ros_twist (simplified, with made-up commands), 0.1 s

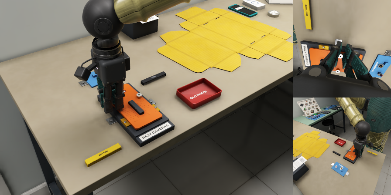R 739 132 50, 1 -1 -100, 100 -1 1, 13. Base. Camera 205 328 536, 67 -37 -64, -48 -88 1

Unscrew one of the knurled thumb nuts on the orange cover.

twist: {linear: {x: -0.032, y: -0.011, z: 0.000}, angular: {x: 0.03, y: 0.03, z: 1.99}}
gripper: {position: 0.008}
cmd_vel: {linear: {x: 0.000, y: 0.000}, angular: {z: 0.00}}
